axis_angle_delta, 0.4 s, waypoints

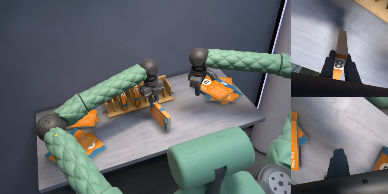R 657 -262 158, -2 -1 -100, -70 72 0, 0. L 706 -47 121, -11 -3 -99, 25 -97 0, 20. Base. Camera -277 253 1067, 73 -19 -66, -32 -95 -8

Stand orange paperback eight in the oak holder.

right position: 5.2 -10.3 0.9; rotation: 0.03 -0.02 1.00 15.3
left position: 0.5 -2.2 6.2; rotation: 0.20 -0.97 -0.17 38.4; gripper: 1.4
base: 0.0 0.0 0.0
